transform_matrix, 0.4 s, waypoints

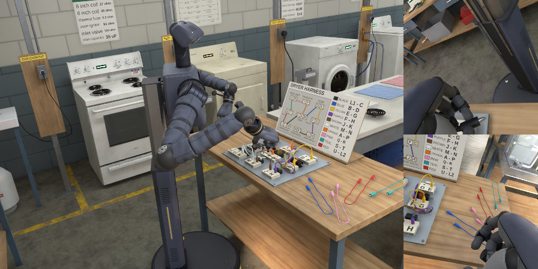R 320 -432 271, -5 34 -94, 98 17 1, 14, tips 17 27 106, 17 67 108, 7 44 74, -10 41 66, -22 39 60. L 244 204 133, 0 1 -100, 55 83 1, 1, tips 14 -36 105, 18 -57 108, 7 -46 62, -10 -43 56, -22 -42 50. Base. Camera 11 -1659 865, 5 92 -38, 99 -9 -8
right matrix: -0.165 0.985 -0.054 0.320 0.925 0.173 0.339 -0.432 0.343 0.006 -0.939 0.271; gripper: 0.014; thumb: 0.017 0.027 0.106; index: 0.017 0.067 0.108; middle: 0.007 0.044 0.074; ring: -0.010 0.041 0.066; little: -0.022 0.039 0.060
left matrix: -0.834 0.552 0.005 0.244 0.552 0.834 0.007 0.204 0.000 0.008 -1.000 0.133; gripper: 0.001; thumb: 0.014 -0.036 0.105; index: 0.018 -0.057 0.108; middle: 0.007 -0.046 0.062; ring: -0.010 -0.043 0.056; little: -0.022 -0.042 0.050
base: 0.000 0.000 0.000

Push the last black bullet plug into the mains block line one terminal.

right matrix: -0.174 0.983 -0.057 0.320 0.923 0.183 0.339 -0.432 0.344 0.006 -0.939 0.271; gripper: 0.015; thumb: 0.017 0.026 0.106; middle: 0.007 0.044 0.073; ring: -0.010 0.041 0.065; little: -0.021 0.039 0.060
left matrix: -0.836 0.517 -0.183 0.232 0.505 0.856 0.109 0.224 0.212 -0.001 -0.977 0.074; gripper: 0.000; thumb: 0.016 -0.043 0.102; index: 0.020 -0.050 0.104; middle: 0.007 -0.045 0.062; ring: -0.010 -0.044 0.056
